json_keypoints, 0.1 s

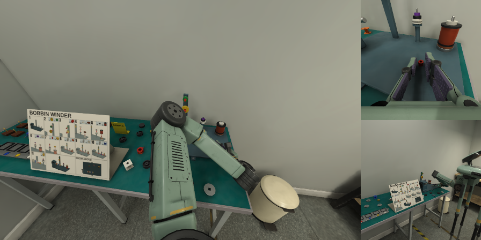R 736 -115 38, 89 33 -31, 35 -94 0, 21. Base. Camera 243 12 553, 80 11 -58, 14 -99 0
{"arm": {"points": [628.9, -154.8, 75.4, 728.9, -96.2, 38.4, 743.0, -134.2, 38.5]}, "base": [0.0, 0.0, 0.000]}

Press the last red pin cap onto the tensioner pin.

{"arm": {"points": [628.9, -154.8, 75.4, 728.9, -96.3, 38.3, 743.0, -134.3, 38.4]}}
